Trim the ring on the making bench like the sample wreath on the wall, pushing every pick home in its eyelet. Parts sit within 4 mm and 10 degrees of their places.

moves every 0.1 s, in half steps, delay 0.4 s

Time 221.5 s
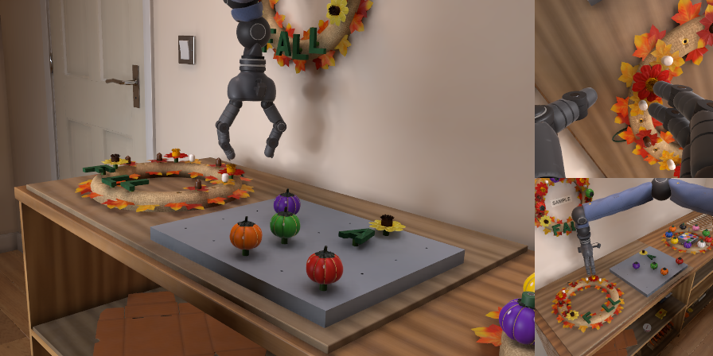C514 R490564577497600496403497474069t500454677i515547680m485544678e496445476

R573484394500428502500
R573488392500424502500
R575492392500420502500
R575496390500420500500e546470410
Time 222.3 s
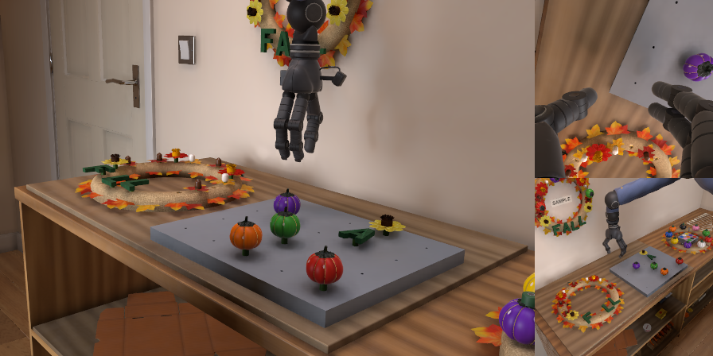C514 R519555537499600498462498407068t500454677i515545679m485544678e523427439

R569520397498432500500e543544402
R565522403500438500500e541562404
R556530417500450500500e534568416
R545534432500462500500e523558439
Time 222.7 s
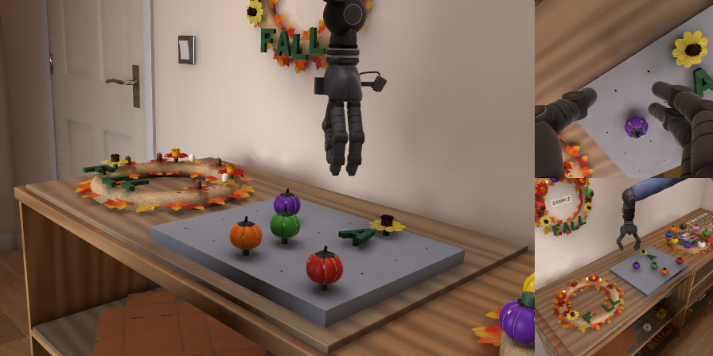C514 R535557514500600499520499402068t500454677i515545679m485544678e532422417

R528536455498472498500
R515530477500482498500
R504518492
R500504496500498500500
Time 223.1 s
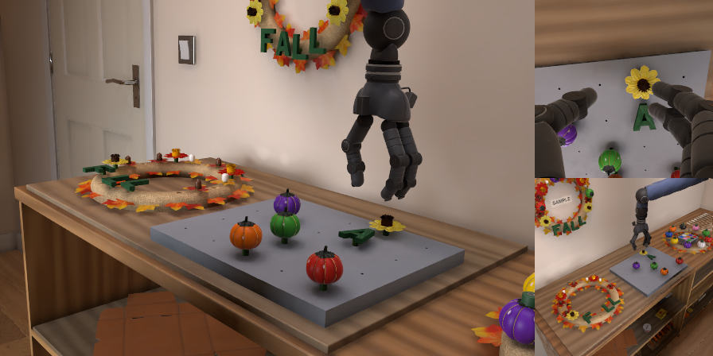C514 R549563495499600500558501419068t500454677i515545679m485544678e541433396

hold
hold
hold
hold
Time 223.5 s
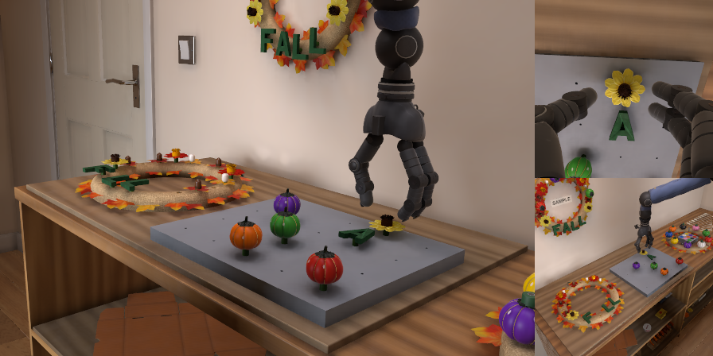C514 R553569490500600500567500426068t500454677i515545679m485544678e542438390

R496496500
R496496502
hold
R496496500
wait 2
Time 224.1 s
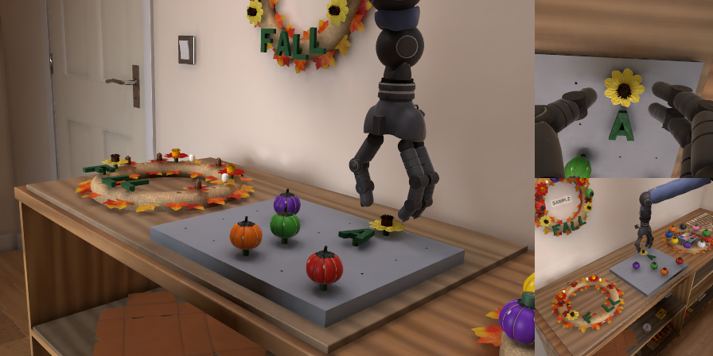C514 R553569490499600500567500426068t500454677i515545679m485544678e542438390

R498512498500498500500
R496526498
R496532498500498502500
R496530498e502530508
R498524498e504536502
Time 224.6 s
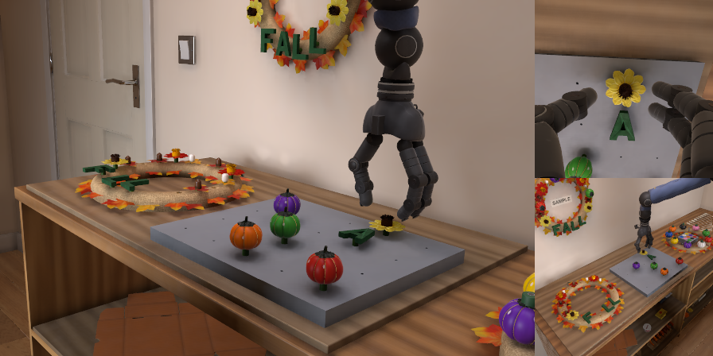C514 R553568491500600500567500426068t500454677i515545679m485544678e542438391

R498514498e504532498
hold
R496500498
R496496500
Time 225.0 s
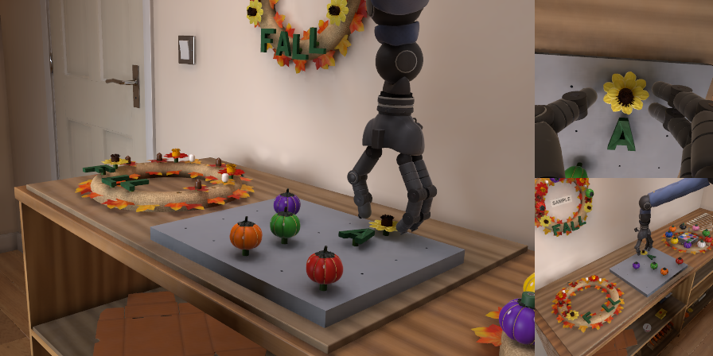C514 R553575490498600500568501427068t500454677i515545679m485544678e543442392

hold
Rt500504499i500496499m500496500
Rt500505499i500495499m500495500
Rt500505500i500495500
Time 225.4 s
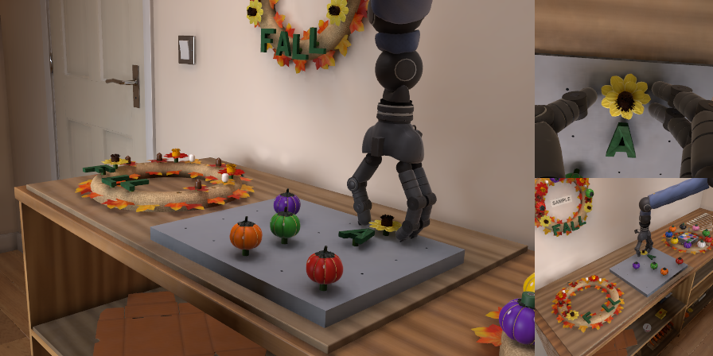C514 R552578490498600500568501427068t500454677i515545679m485544678e543445391

Rt500505500i500495500m500495500
Rt500504500i500495500m500495500
Rt500501500i500499500m500499500
Rt500502500i500499500m500499500
Ri500499500m500499500
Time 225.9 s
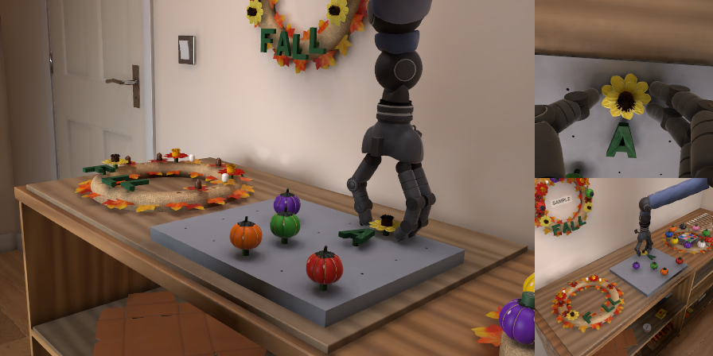C514 R553578490498600500568501427060t500458676i515541678m485541678e543445391

hold
Ri500498500
R498494500t500502500
R498486498
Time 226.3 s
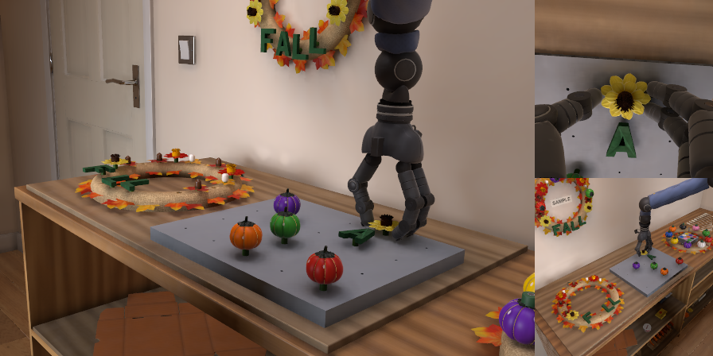C514 R553578490498600500568501427054t500461676i515538678m485538678e543445391

R498474498m500498500
R496464498i500498500
R496458500
R490450502t500502500
R478442507
R451438518
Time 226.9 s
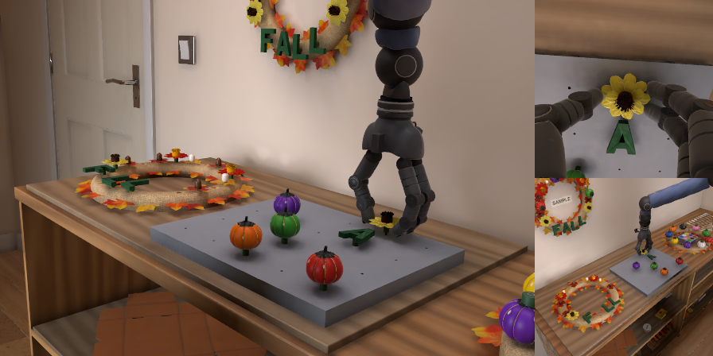C514 R553575490498600500568501427053t500462677i515537678m485537678e543444390

R424434534
R400442543e488472545
R386454548e487474553
R378464552500500500500e485484561
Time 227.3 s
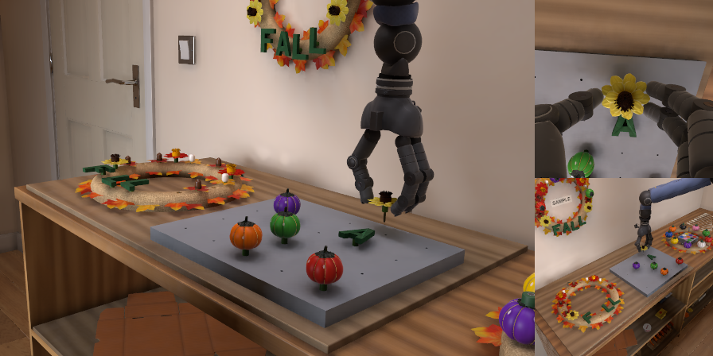C514 R551565491499600500568501427052t500462677i515537678m485536678e543440389

R376476552e481488569
R376486552e480492573
R374488554500500500500t500502500i500498500m500498500e470476584
R373494554e462466592
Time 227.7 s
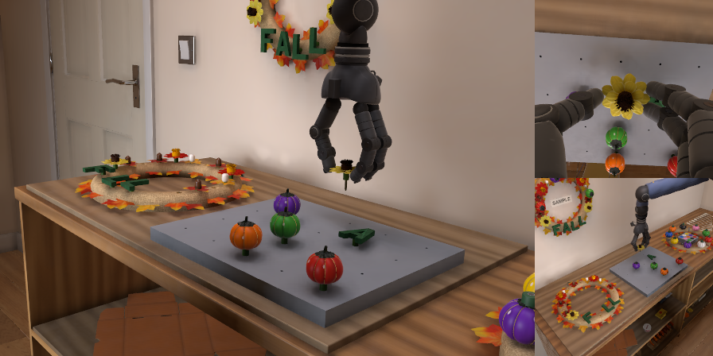C514 R532554499499600500568501427052t500462677i515537678m485536678e541434396

R374500552e460478592
R376506552m500499500e462498588
R378516552i500499500
R382524550
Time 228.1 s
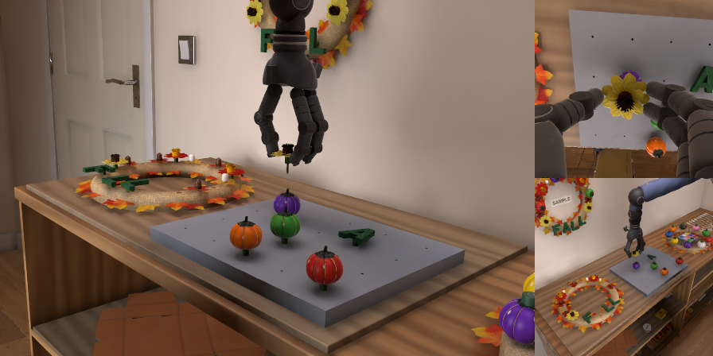C514 R506550511500600500568500427051t500462677i515537678m485536678e536429412

R388534546t500501500
R408540539e460526574
R427546530e465530562
R457544516
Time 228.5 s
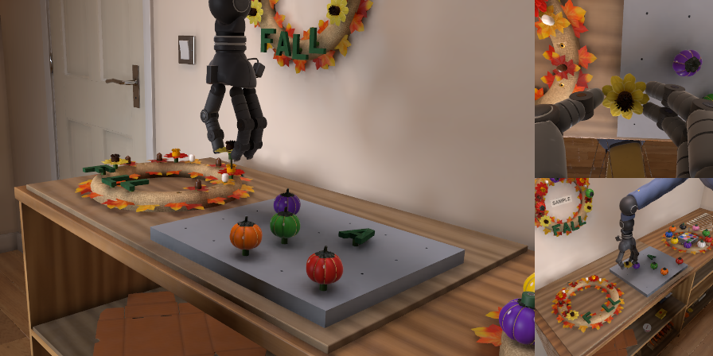C514 R479552522500600500568500427051t500463677i515536678m485536678e526427433

R478536507502500500500
R492518502
hold
hold
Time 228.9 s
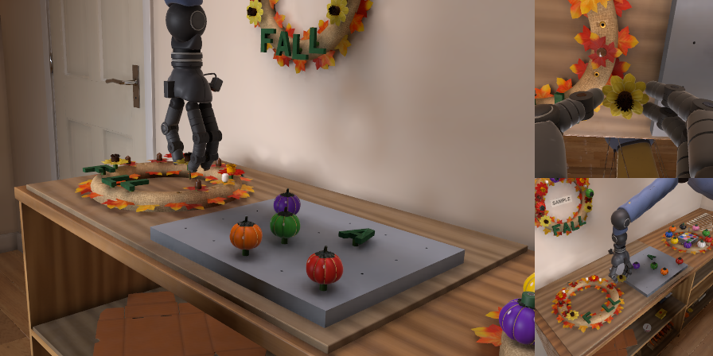C514 R459561531500600499568499427051t500463677i515536678m485536678e517432450

hold
R496500508
R493502518502500502500
R489504527502500504500
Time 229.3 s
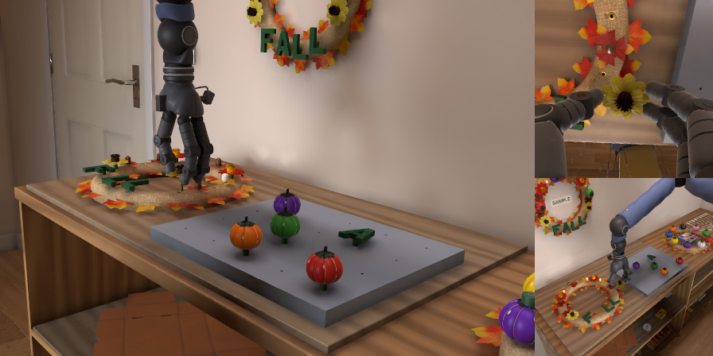C514 R456567532500600500568500427051t500463677i515536678m485536678e516435453

R489504531502500504500
R489504529504500504500
R489502525504500504500
R493500516
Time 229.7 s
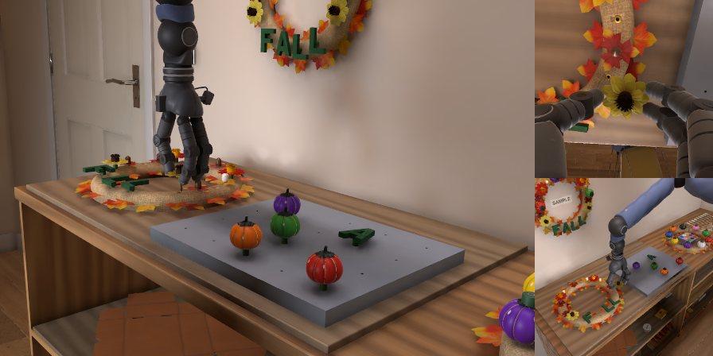C514 R456567534499600501568501427051t500463677i515536678m485536678e515436454

R494500510
R494502504
R494504498
R496506496
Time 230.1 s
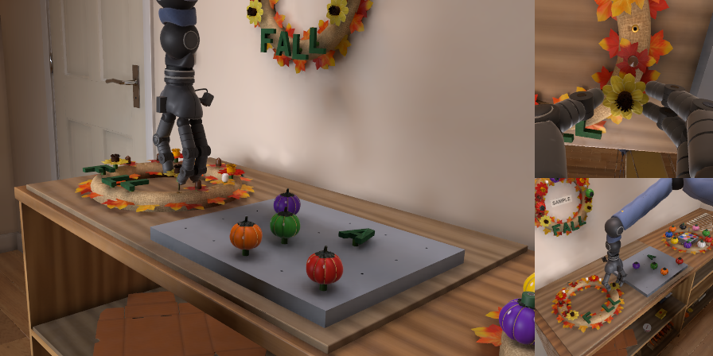C514 R454568540496600502568505427051t500463677i515536678m485536678e514438456

R496508496
R496510496
R496510498
hold
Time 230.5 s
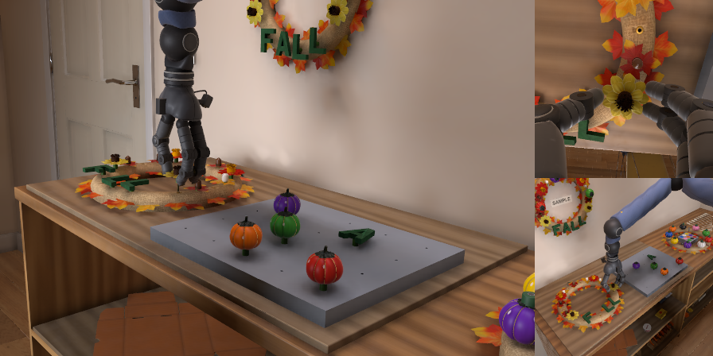C514 R453570541496600503568505427050t500463677i515536678m485536678e513439457

R496500500t500499500m500501500
hold
hold
R498498498
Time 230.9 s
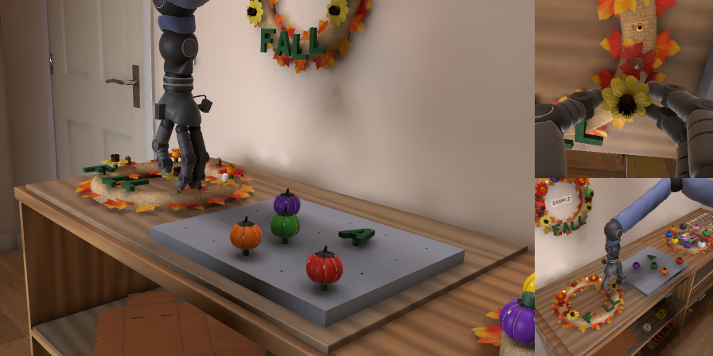C514 R453572541496600503568505427049t500463677i515536678m485535678e514441457

hold
R498498498
R498498496
hold
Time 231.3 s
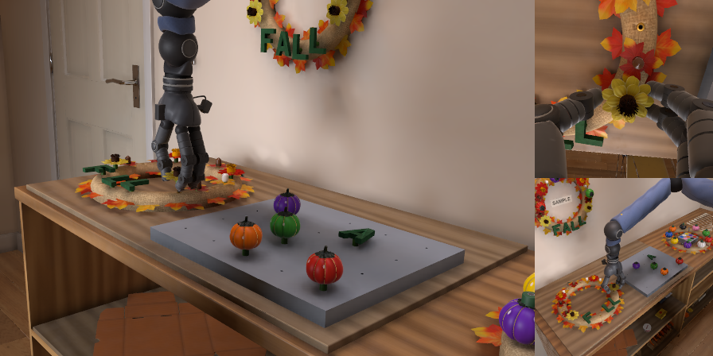C514 R453572541496600503568505427051t500462677i515536678m485536678e513441457

R498498498
R498498500
hold
R498490500
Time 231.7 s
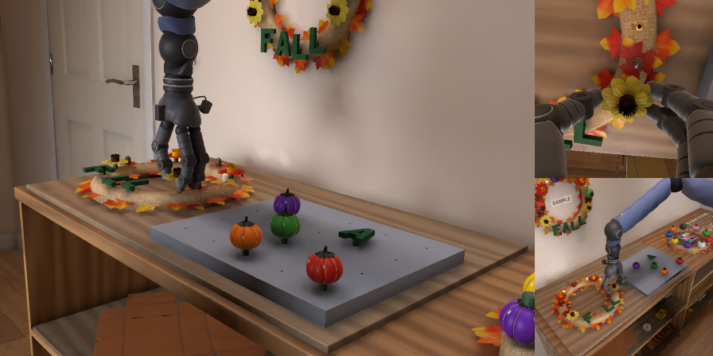C514 R453572540496600503568505427051t500462677i515536678m485536678e514441457

R496476500
R500472490
R509478474
R516486459
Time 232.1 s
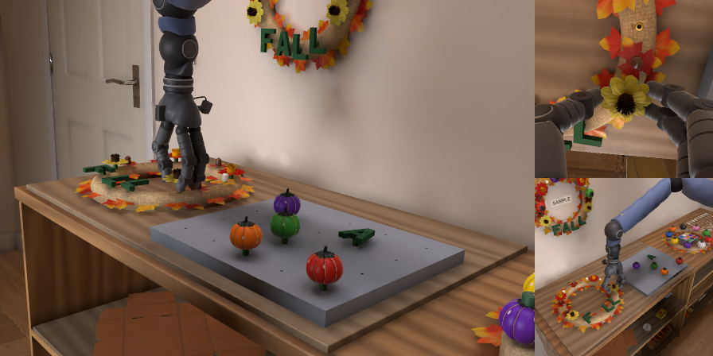C514 R453572540496600503568505427051t500462677i515536678m485536678e514441457

R518490451
R514494461
hold
R498498496
